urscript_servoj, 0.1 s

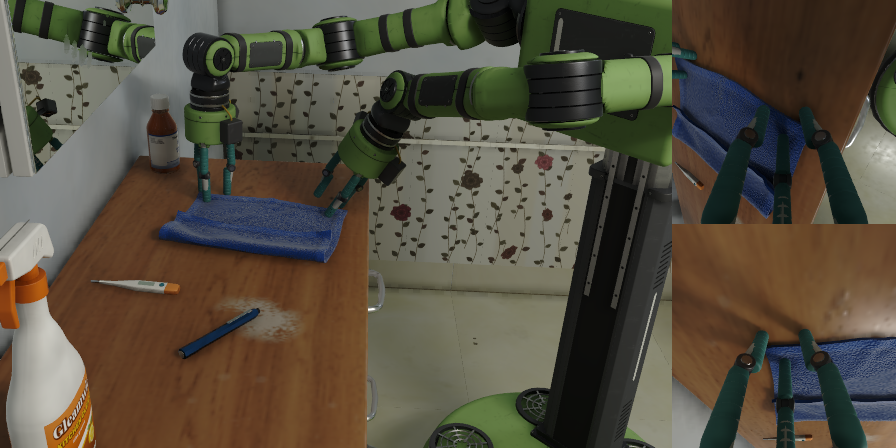R joints 46 62 -37 78 70 -94 -60, 487 -466 854, 5 3 -100, -91 41 -3, 38. L joints 90 -21 -108 80 -109 50 12, 370 -291 862, 22 -46 -86, -95 11 -29, 37. Torso joints 690. Camera 1160 557 1429, -61 -64 -47, -74 68 3
servoj([0.7983, 1.0849, -0.6445, 1.3597, 1.2260, -1.6491, -1.0546]) # right
rq_move(159) # right
servoj([1.5742, -0.3666, -1.8789, 1.3974, -1.9100, 0.8650, 0.2009]) # left
rq_move(162) # left
set_torso([0.690])

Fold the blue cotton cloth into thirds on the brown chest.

servoj([0.8066, 1.0716, -0.6531, 1.3491, 1.2121, -1.6521, -1.0536]) # right
rq_move(219) # right
servoj([1.5700, -0.3582, -1.8882, 1.4123, -1.9242, 0.8598, 0.2149]) # left
rq_move(220) # left
